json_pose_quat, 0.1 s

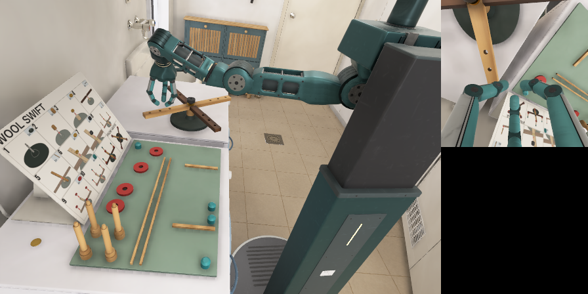R 347 565 164, -2 4 -100, -100 10 2, 25, tips 0 -21 152, 18 10 152, -18 10 152. Base. Camera -563 505 621, 79 -17 -58, -12 -99 12
{"arm": {"position": [0.347, 0.565, 0.164], "rotation": [0.006, -0.672, 0.740, 0.020], "gripper": 0.025, "thumb": [0.000, -0.021, 0.152], "index": [0.018, 0.010, 0.152], "middle": [-0.018, 0.010, 0.152]}, "base": [0.000, 0.000, 0.000]}

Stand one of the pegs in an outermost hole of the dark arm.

{"arm": {"position": [0.298, 0.592, 0.162], "rotation": [0.014, -0.731, 0.682, 0.025], "index": [0.018, 0.011, 0.152], "middle": [-0.018, 0.011, 0.153]}}
